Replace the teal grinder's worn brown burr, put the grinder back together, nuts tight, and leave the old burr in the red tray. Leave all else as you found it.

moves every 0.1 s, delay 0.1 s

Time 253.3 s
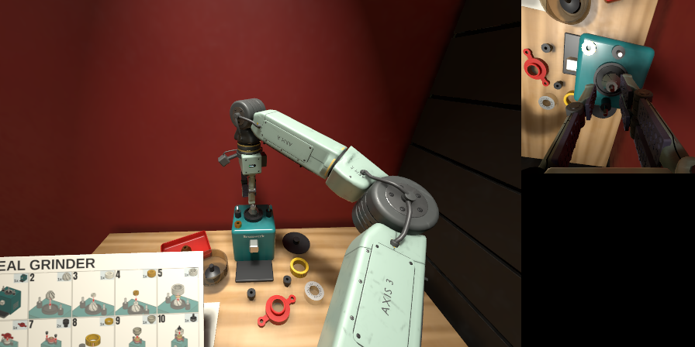C528 R486581364500600500452499588034e551550309

R478517477500446499500e501506502
R485528483499448500500e504511502
R492528491499456500500e505511501
R497523497500466500500e505504498
R499513499500480500500e503501498
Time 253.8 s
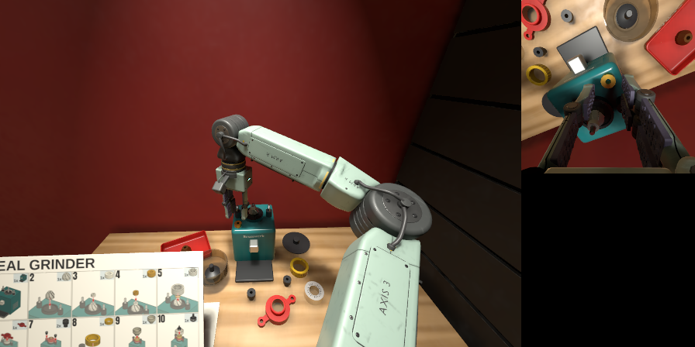C528 R480593358501600500404500529034e553555310

Re502501499
hold
R500500500500500500500
R500501500
R500506500
R500512500
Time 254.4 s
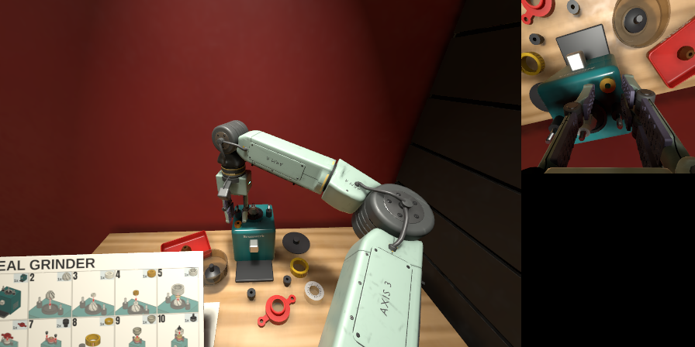C528 R480594358500600500403500523034e553555310

R501514500
R500512500500500501481
R500507499
R500503499
R500501500
